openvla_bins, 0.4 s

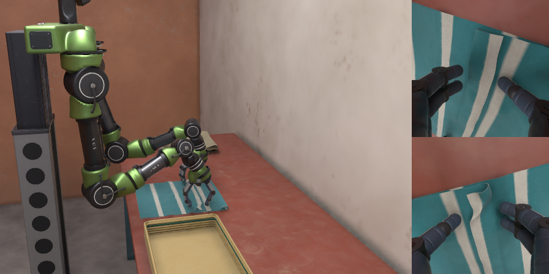R -30 258 1677, -5 96 28, -100 -2 -8, 51, tips 0 -34 146, 12 33 147, -12 34 147. L -71 191 1895, -33 94 8, 85 26 46, 45, tips 0 32 146, 12 -31 147, -12 -31 147. Base. Camera 1539, 0 -96 -28

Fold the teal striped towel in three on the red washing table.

128 132 129 129 131 116 103 128 128 128 128 128 128 128 128 128 128 128 128 128 128 128 94 128 128 128 128 128 128 128 128 128 128 128 128
